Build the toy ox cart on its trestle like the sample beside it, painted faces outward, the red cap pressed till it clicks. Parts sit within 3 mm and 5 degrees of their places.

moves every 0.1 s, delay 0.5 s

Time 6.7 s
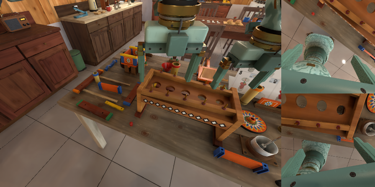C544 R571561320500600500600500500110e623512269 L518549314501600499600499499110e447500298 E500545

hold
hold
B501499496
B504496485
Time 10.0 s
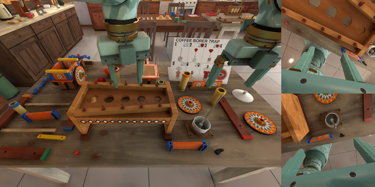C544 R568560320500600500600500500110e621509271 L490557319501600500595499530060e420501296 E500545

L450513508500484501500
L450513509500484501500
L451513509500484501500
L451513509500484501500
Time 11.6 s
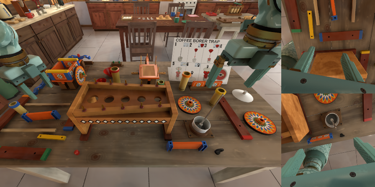C544 R568560320500600501600500500110e621510271 L401582337501600499527500596060e374525269 E500545

L490547502501492501500
L498548501501495501500
L501542501
L502532501
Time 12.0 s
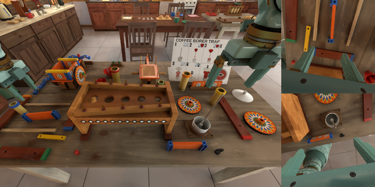C544 R568560320500600501600500500110e621510271 L380589341501600499503501600060e372529269 E500545

L502517500
hold
hold
hold
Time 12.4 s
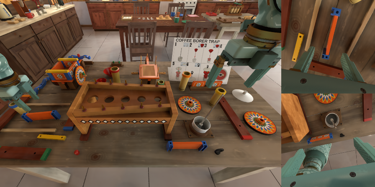C544 R568560320500600501600500500110e621510271 L373609342500600499490501599060e373537271 E500545

hold
hold
L504508503500499500476
L508517505500498500500
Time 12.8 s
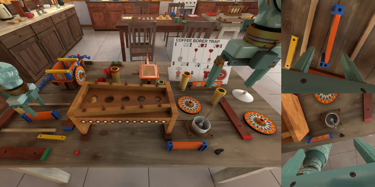C544 R568560320500600501600500500110e621509271 L374618342500600500489500599060e373540273 E500545

L506521504e506506509
L502521501e505505507
L500517500
L500512499
L501506500
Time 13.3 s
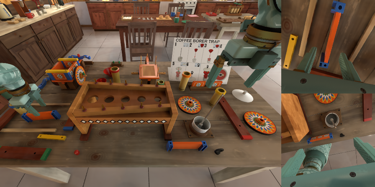C544 R568560320500600501600500500110e621510271 L375621343500600500488500599037e374540274 E500545

L500501500
hold
L500499499500500500464
hold
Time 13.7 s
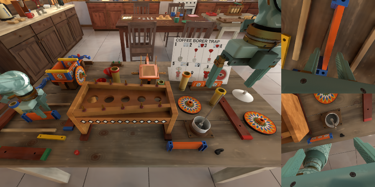C544 R568560320500600501600500500110e621509271 L376629344500600500488500599036e376543277 E500545

hold
hold
hold
hold
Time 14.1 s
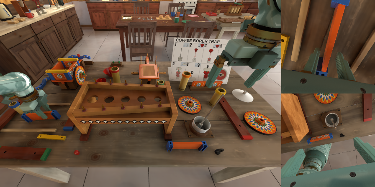C544 R568560320500600500600500500110e621509271 L376630344500600500488500599036e377544278 E500545

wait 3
L500499499
hold
hold
L500499500
L500497500
L500486500501500501500
L500475499
L501469499
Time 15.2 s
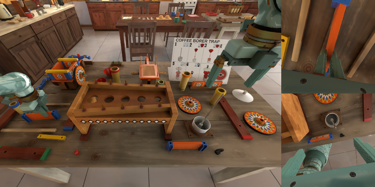C544 R568560320500600500600500500110e621509271 L376630343500600500488500599009e377544278 E500545

L503468500500503500500
L511468500499511500500
L518467499499520500500
L525465500500527500500
L529465500499531500500
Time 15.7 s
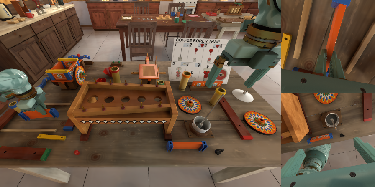C544 R568560320500600500600500500110e621509271 L376624343499600501488499599009e375541275 E500545

L530465500499533500500
L530465500499533500500e504484503
L530464500499533500500
L530464499499533500500
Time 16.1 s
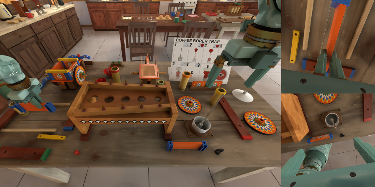C544 R568560320500600500600500500110e621509271 L381610343499600501504499600009e374536273 E500545

L530464500499533500500
L530464500499533500500
L530465500499532500500
L529466500499531500500
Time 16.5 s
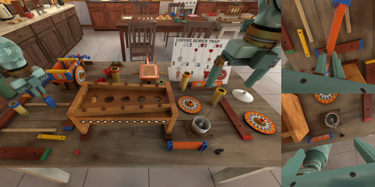C544 R568560320500600500600500500110e621509271 L393594343499600501551499586009e374531273 E500545

L524470500499527500500
L518477500500521500500
L510488499500511500500
L503496499500503500500
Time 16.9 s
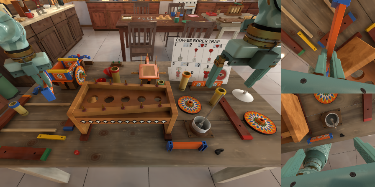C544 R568560320500600500600500500110e621509271 L408576343499600501590501544009e379523277 E500545

hold
hold
hold
B501500494
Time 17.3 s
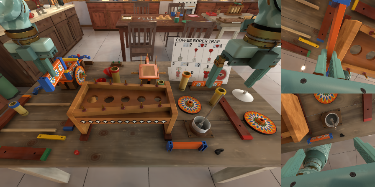C544 R568560320500600500600500500110e621509271 L417566343499600501600501510009e382519280 E500545

B503501484
B506503472
L501500500 B509503461
B511504451
B512504443
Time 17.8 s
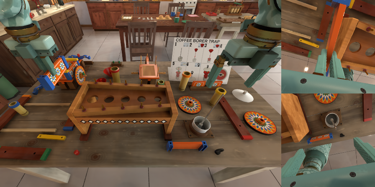C544 R568560320500600500600500500110e621509271 L418565343499600501600501507009e383519280 E500545

B514505436
B515505430
B516505426
B517505425
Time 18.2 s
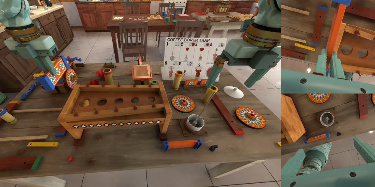C544 R568560320500600501600500500110e622509269 L418565343499600501600501507009e384519283 E500545

B517506424
B516506426
B515505429
B514504434
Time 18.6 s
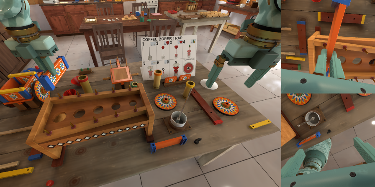C544 R568560320500600501600500500110e621509271 L418565343499600501600501507009e383519280 E500545

B513504441
B511504449
B509503458
B507503469
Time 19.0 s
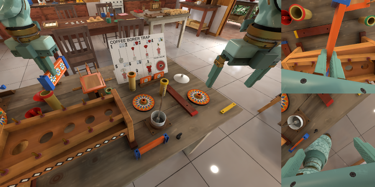C545 R568560320500600500600500500110e621509271 L418565343499600501600501507009e383519280 E500545

B504502481
B502501492
hold
hold
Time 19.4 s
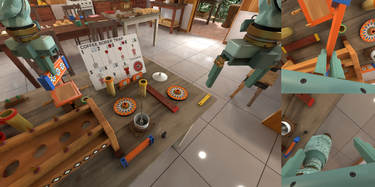C545 R568560320500600500600500500110e621509271 L418565343499600501600501507009e383519280 E500545

hold
hold
L493501501500509500500
L486504503500519500500
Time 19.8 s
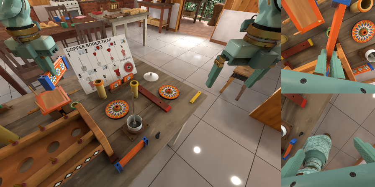C545 R568560320500600500600500500110e621509271 L418565343499600501600501507009e383519280 E500545

L481506504499525500500
L479507504499529500500
L478507504500531500500
L477507505500531501500
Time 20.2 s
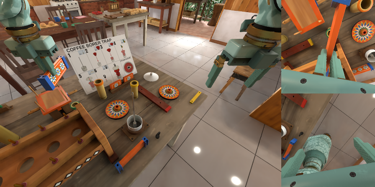C544 R568560320500600500600500500110e621509271 L418565343499600501600501505009e383519280 E500545

L478506505500531501500
L478506505500531500500
L478507505500531500500
L477507504500531501500
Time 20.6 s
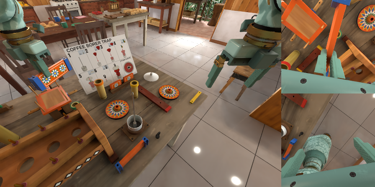C544 R568560320500600500600500500110e621509271 L409568345500600500594501465009e381524279 E500545

L478507504499531501500
L478507505499531500500
L478507505500531500500
L478507505500531500500
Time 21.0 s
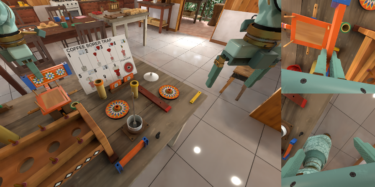C544 R568560320500600501600500500110e621509271 L398572348500600501563501422009e378531279 E500545

L478506505500531500500
L478506505500531501500
L478507504500532501500
L478507504500532500500
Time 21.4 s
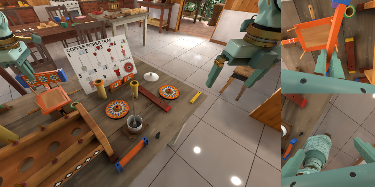C544 R568560320500600500600500500110e621509271 L389575350500600500526500403009e378534279 E500545

L478506505500531500500
L479506505500529500500
L482505504500525500500
L487504503500520501500
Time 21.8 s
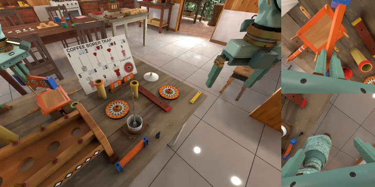C544 R568560320500600501600500500110e621509271 L379578353499600500478500402009e379538281 E500545

L493502501500511501500
L498500500
hold
hold
